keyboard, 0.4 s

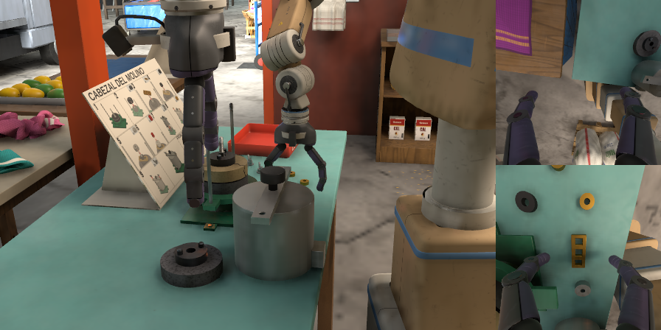R 93 486 1148, 0 100 0, 97 0 -24, 94, tips 0 -53 145, 0 57 146. L -50 193 519, 0 100 0, 4 0 100, 126, tips 0 75 146, 0 -74 147. Base. Camera 522, -1 36 93, 100 3 0

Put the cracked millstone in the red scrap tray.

R> a50 r75 s11 e34 z27 thumb 0 -6 0 index 0 2 0
